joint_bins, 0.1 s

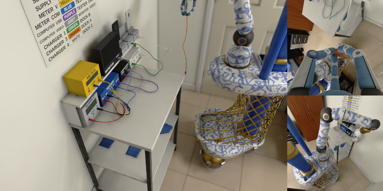R joints 18 13 -35 95 35 96 51, 387 -176 1141, 18 54 -82, -26 -78 -57, 11, tips 0 -11 144, 15 7 146, -13 5 146. Torso joints 515. Base. Camera 467 1266 1749, 11 -73 -67, -99 -11 -4

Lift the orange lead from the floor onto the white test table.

130 120 126 131 138 130 141 0 128 128 128 128 128 128 128 128 128 128 128 128 128
